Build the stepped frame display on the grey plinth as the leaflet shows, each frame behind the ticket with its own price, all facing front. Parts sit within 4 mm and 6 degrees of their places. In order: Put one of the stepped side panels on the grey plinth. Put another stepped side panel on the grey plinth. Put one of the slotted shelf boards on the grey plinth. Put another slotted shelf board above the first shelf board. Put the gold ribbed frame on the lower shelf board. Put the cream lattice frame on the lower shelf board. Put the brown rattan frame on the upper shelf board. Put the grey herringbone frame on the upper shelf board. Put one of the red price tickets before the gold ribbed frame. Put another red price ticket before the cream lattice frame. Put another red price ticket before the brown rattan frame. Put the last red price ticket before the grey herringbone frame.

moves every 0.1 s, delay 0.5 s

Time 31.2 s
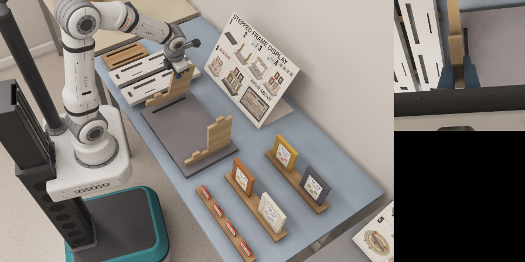C553 R480769520501598521552518416012e421656461

R500503499
R500503499
R501502497
R502500496499500499500
R500500499497500498500
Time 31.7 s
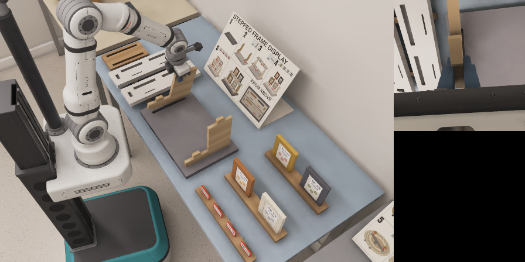C553 R482772518501598521551518416012e422656462

R497501504495500496500
R494503508493500493500
R492503510493501491500
R490503507496501491500
R489503503499500491500
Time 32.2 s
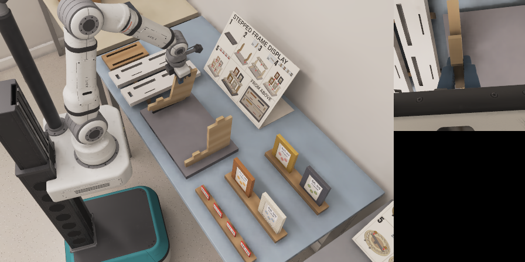C553 R482773517502598519552515416012e423656462

R492502500501500494500
hold
hold
hold
R497502500500500498500
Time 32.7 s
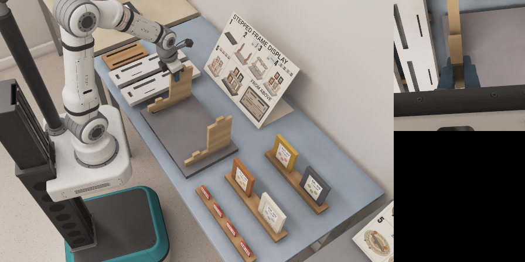C553 R477775521517598512552502415012e419656463

R494504500501500497500
R495504500501500497500
R497503500501500498524
hold
hold
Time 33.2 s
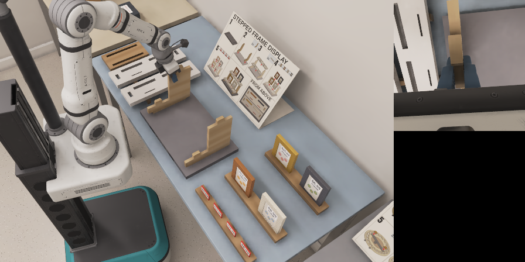C553 R476775521519597513552501415012e418655462

hold
hold
hold
R500498500
R500488499
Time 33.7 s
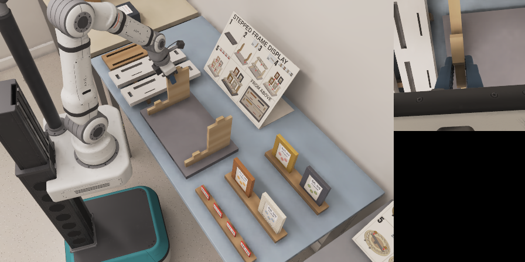C553 R475777521523596514552500415030e417655462

R499477500500500500515
R493468501499500501500
R486465503499500502540
R475469506498500503540
R466476509497500505540
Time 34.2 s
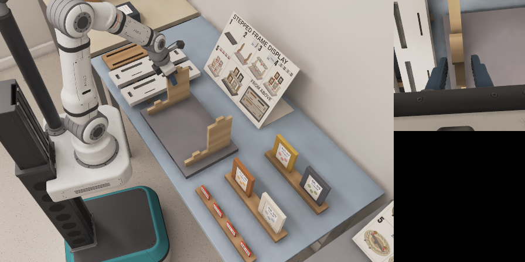C553 R475773520523596514552500415036e416655461

R464489515496500506540
R468501520496500507540
R474514524496500507534
R482524527496500507500
R494533528496500507500
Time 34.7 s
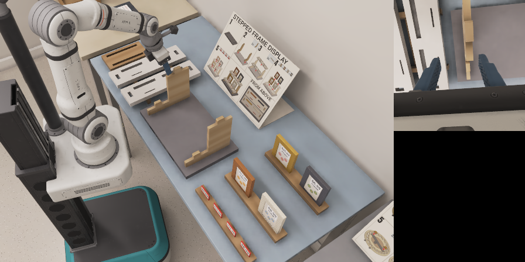C553 R465758523518598511552500415067e407654451

R505538528497500506500
R512539524498500505500
R515537520499500504500
R514530516499500503500
R512521511
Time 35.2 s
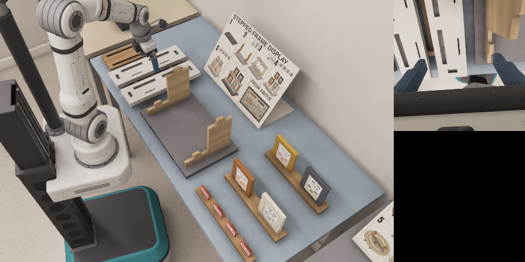C553 R453767536507600503552499415110e414655465

R506510505500500500500
R502503501
hold
hold
R500510500
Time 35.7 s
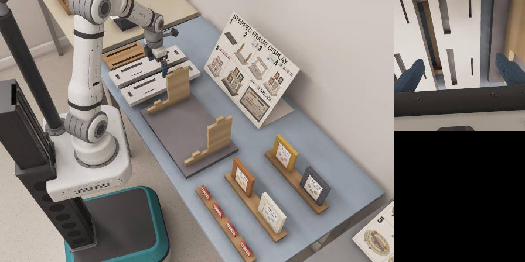C553 R460785546500600500552500415110e426663486

R499522500
R500531500
R500534500
R500531500
R500526500
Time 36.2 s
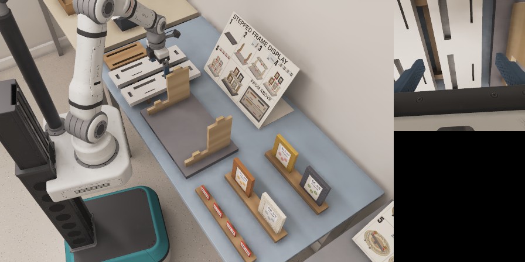C553 R460787546500600500552500415110e427664488

R500520500
R500515499
R500509499
R500503500
hold
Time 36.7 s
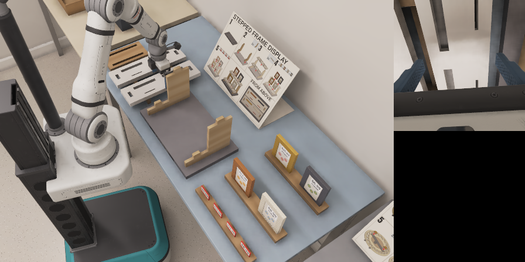C553 R460805546500600500552500415110e433670497

R499499500500500500470
hold
hold
hold
hold
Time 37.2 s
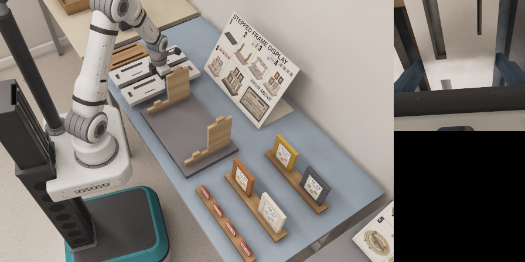C553 R460808546500600500552500415110e434672500

hold
R500498500
R500487500
R500472500
R500458499500502500500
R500449497500503500500
R500446496500506500500
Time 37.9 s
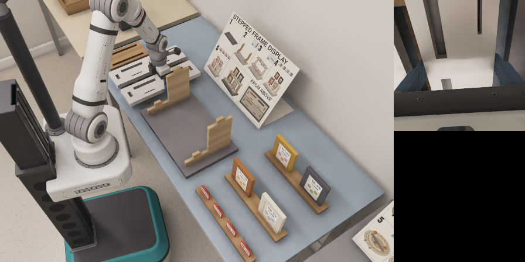C553 R460808546500600500552500415096e434672500

R499447494500508500500
R498448492500511500500
R498449490500513500500
R499451488500515500500
R499456487500517500500
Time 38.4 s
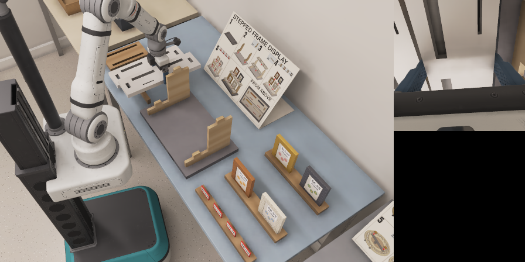C553 R460786545500600500548500412096e426663486

R499465484500518500500
R499473480500518500500
R499481477500518500500
R499487476499518500500
R499493474499517500500
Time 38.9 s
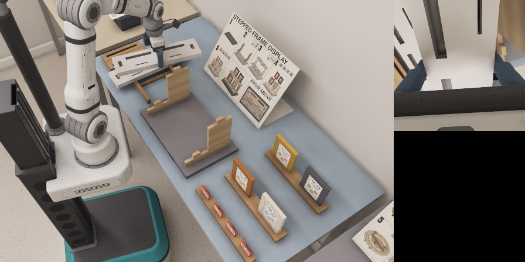C553 R460761540500600500527500404096e417656469

R500498473500517500500
R500502470500518500500
R500504470500518500500
R500507469500517500500
R501510468499517500500
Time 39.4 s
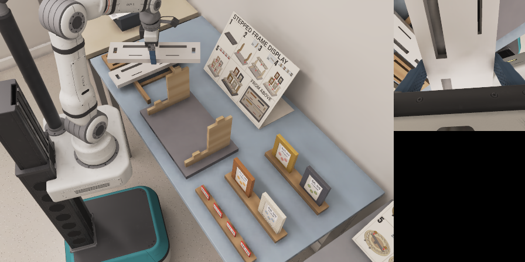C553 R459750529500600500492500400096e411654457

R501512467499518500500
R502515467500518500500
R503518466500517500500
R505520465499517499500
R508525465499517499500
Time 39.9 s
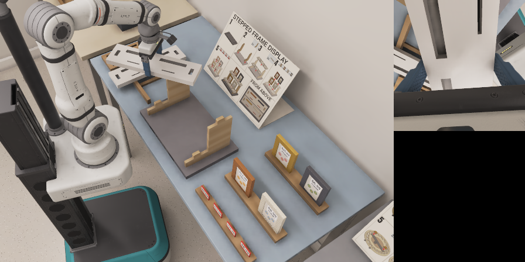C553 R459753512500600501459500409096e404654447

R511531466500517500500
R516536469500515500500
R520539473499512500500
R522540479499509500500
R522539484499506500500
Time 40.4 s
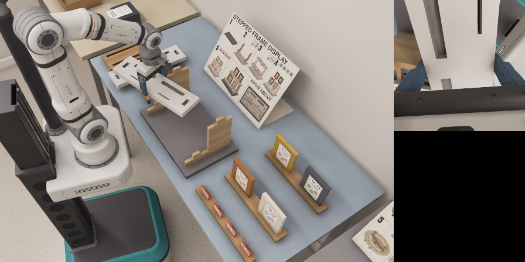C553 R461763494500600500431500428096e400654445

R519533489
R515524494500501499500
R508512498500500499500
R503503499
hold
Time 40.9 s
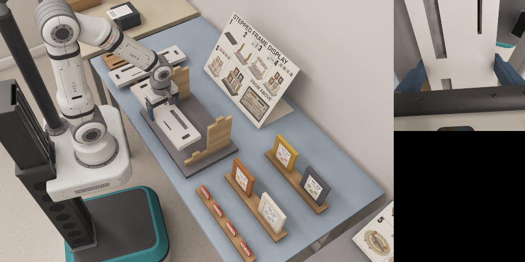C553 R472786478499600500415499447096e419655455

R500499500
R501500501
R505502504
R509505506
R507505505
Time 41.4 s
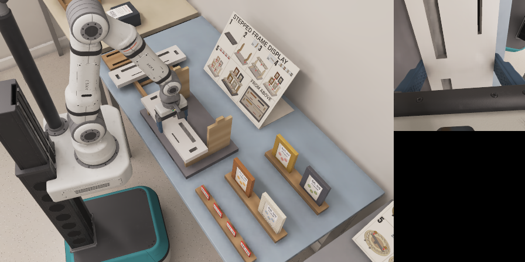C553 R476793476500600500415500448096e428657458

R503504502
R500502500
R499502500
R500502500
R500502500
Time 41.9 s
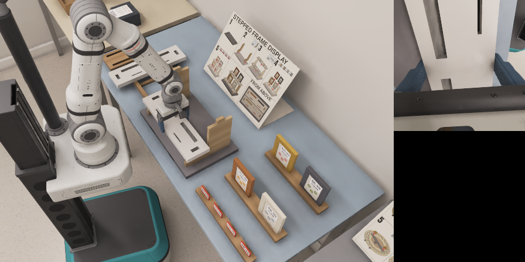C553 R479795478500600500415500447096e432658460

hold
hold
hold
R500505500
R500510500
